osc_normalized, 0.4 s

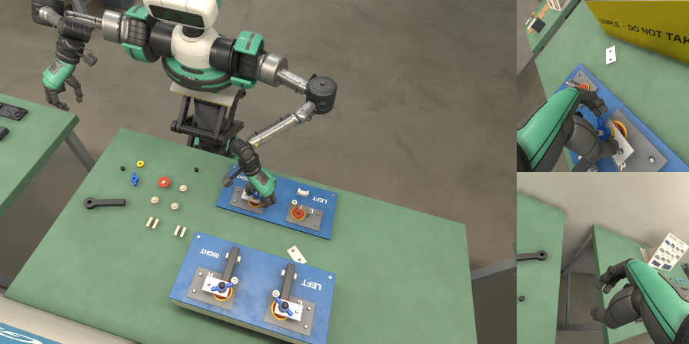R 438 -263 261, 1 0 -100, 86 -50 1, 29, tips 15 25 125, 24 69 126, 6 68 125, -10 40 66, -21 39 60. L 485 374 70, -4 -11 -99, -26 -96 12, 50, tips 17 -14 125, 24 -79 125, 7 -79 125, -10 -40 66, -21 -39 59. Base. Camera 949 428 990, -52 -7 -85, -27 96 8

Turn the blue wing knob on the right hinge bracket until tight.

[0.000, 0.000, 0.000, 0.000, 0.000, 0.000, 0.40, 0.000, 0.000, 0.000, 0.000, 0.000, 0.000, 0.000, 0.000, 0.000, 0.000, 0.000, 0.000, 0.000, 0.000, 0.000, -0.119, 0.088, 0.003, 0.000, 0.000, 0.000, -0.07, -0.007, -0.001, -0.003, 0.000, 0.000, 0.000, 0.000, 0.000, 0.000, 0.000, 0.000, 0.000, 0.000, 0.000, 0.000, 0.000, 0.000, 0.000]
